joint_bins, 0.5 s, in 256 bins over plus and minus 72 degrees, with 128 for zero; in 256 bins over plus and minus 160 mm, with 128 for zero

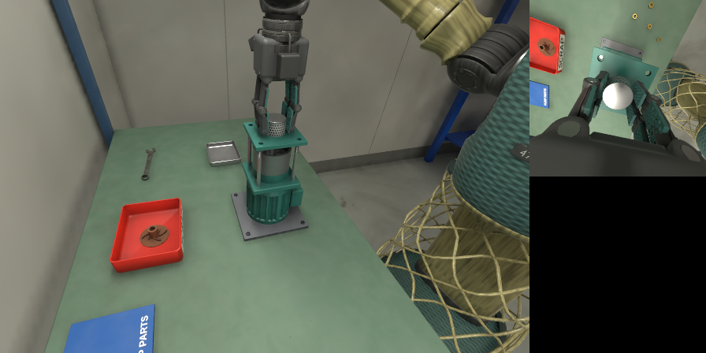R joints 138 50 48 116 -65 -77 -30, 641 -256 1015, 0 0 -100, -99 15 0, 41. Torso joints 550. Camera 869 151 1234, -37 -70 -61, -90 43 5

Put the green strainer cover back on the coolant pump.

127 128 127 128 127 129 128 71 128
